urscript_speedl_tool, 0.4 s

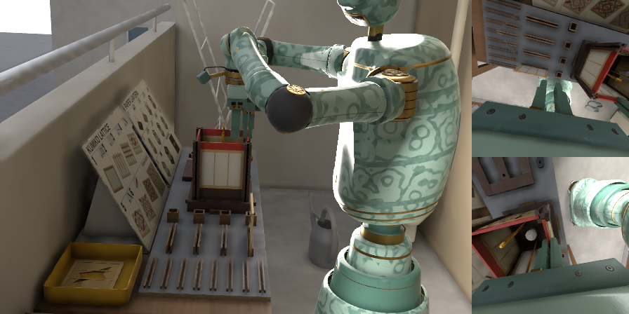R 53 437 1587, 0 100 -1, 100 0 0, 4. L 14 368 1354, -1 100 0, 0 0 100, 16. Base. Camera 1415, 1 31 95, 100 -4 0

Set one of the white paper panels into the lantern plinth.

speedl(in_tool([0.001, 0.001, 0.012, 0.00, 0.00, 0.00]), a=5) # right
rq_move(255) # right
speedl(in_tool([0.000, 0.000, 0.000, 0.00, 0.00, 0.00]), a=5) # left
rq_move(219) # left
set_base([0.000, 0.000, 0.000])
